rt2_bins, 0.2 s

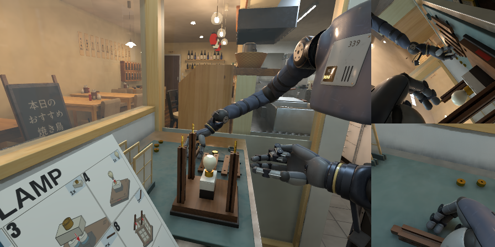R 480 -287 31, 9 49 -87, 98 -19 0, 34, tips 15 22 125, 23 71 126, 6 72 125, -10 40 66, -22 39 60. L 328 92 173, 98 -20 -4, 20 98 7, 36, tips 15 -22 125, 24 -72 126, 6 -72 125, -10 -40 66, -21 -39 60. Base. Camera 482 520 380, 4 -97 -24, -100 -5 2

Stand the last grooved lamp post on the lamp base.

0 128 128 127 128 128 128 164 128 128 128 128 128 128 128 128 128 128 128 128 128 128 128 128 128 128 128 128 128 160 128 128 128 128 128 128 128 128 128 128 128 128 128 128 128 128 128 128
